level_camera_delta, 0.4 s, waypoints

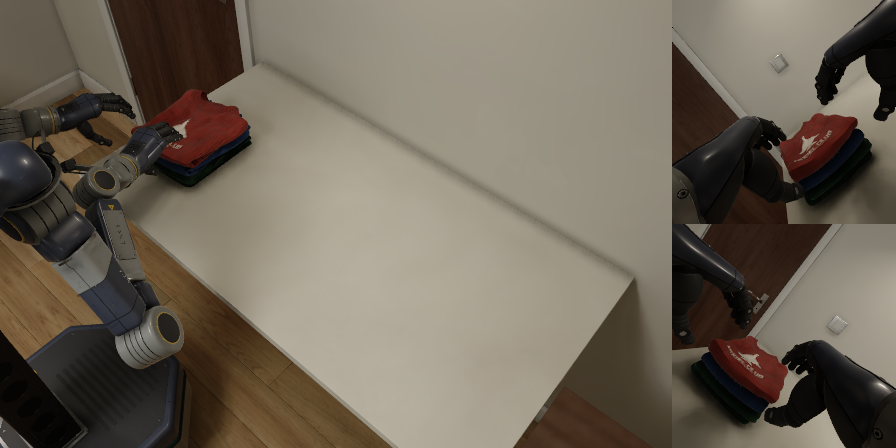R -392 945 994, 20 81 55, 28 -58 76, 70, tips 15 4 125, 21 91 126, 4 89 126, -12 89 123, -28 92 108. L -504 946 1078, 47 81 34, -65 59 -48, 70, tips 15 -5 125, 21 -90 126, 4 -89 126, -12 -89 122, -28 -93 108. Base. Camera 1897, 0 77 64, 100 0 0

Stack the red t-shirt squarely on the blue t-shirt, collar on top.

R510471490492500503526t500483498i500515499m500518500r500517499l500511494 L491479505497500506526t500517498i500484499m500483500r500482499l500489494 B500500500
